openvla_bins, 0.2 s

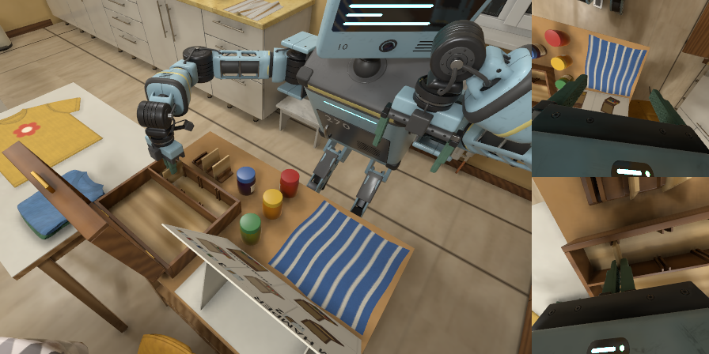R -295 -25 933, -3 66 75, 78 48 -39, 4. L 284 -51 601, -2 66 75, 79 47 -40, 110. Base. Camera 757, 2 -67 -75

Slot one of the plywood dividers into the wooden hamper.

128 132 133 128 128 128 0 128 128 128 128 128 128 255 128 128 128
